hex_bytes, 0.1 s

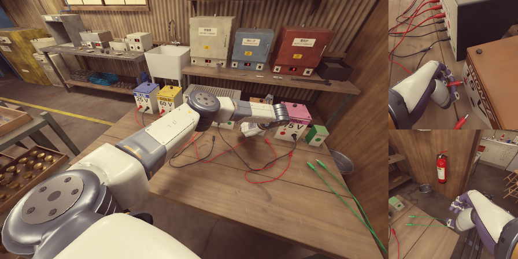R 522 242 107, 4 86 50, 100 0 -9, 22, tips 15 29 124, 21 65 126, 4 65 125, -12 66 122, -28 68 109. L 293 507 559, 37 84 39, 93 -29 -24, 1, tips 18 -34 106, 20 -56 108, 6 -45 62, -10 -43 56, -22 -42 51. Base. Head 39 41. Camera 544, 0 66 75, 100 0 0

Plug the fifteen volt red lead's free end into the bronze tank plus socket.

800800800800800800C6F800800800800800800800800800800800800800800800810802805800800800FFF7FF7EA7FD800800800800800800800800800800800800800800800800800
